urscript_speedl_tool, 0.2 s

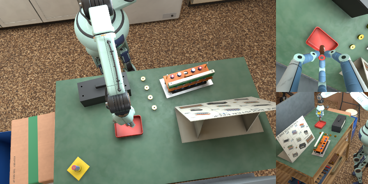R -85 956 267, 1 100 1, 96 -1 28, 16, tips 0 -15 147, 13 8 146, -15 9 146. Base. Camera 1097, -3 92 39, 100 3 0

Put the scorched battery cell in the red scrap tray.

speedl(in_tool([-0.001, -0.001, 0.044, 0.03, 0.01, 0.05]), a=5)
rq_move(252)
set_thumb([0.000, 0.000, 0.000])
set_index([0.000, 0.000, 0.000])
set_middle([0.000, 0.000, 0.000])
set_base([0.000, 0.000, 0.00])
